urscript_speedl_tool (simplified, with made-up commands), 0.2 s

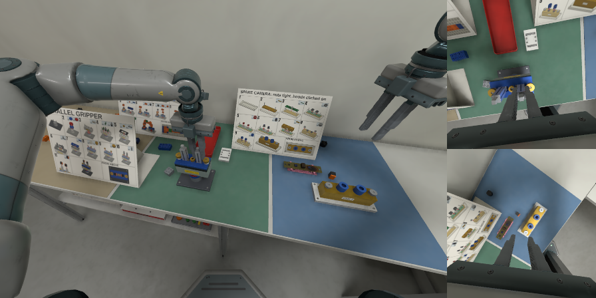R 439 301 363, 0 100 0, 23 0 -97, 34. L -93 439 393, 0 100 0, 97 0 -22, 19. Base. Head 0 46. Camera 608, 0 72 69, 100 0 0

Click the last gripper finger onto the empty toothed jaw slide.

right: speedl(in_tool([0.000, 0.000, 0.000, 0.00, 0.00, 0.00]), a=5)
right: rq_move(186)
left: speedl(in_tool([0.000, -0.002, -0.014, 0.00, 0.00, 0.00]), a=5)
left: rq_move(255)
set_base([0.000, 0.000, 0.00])
set_head([0.00, 0.00])
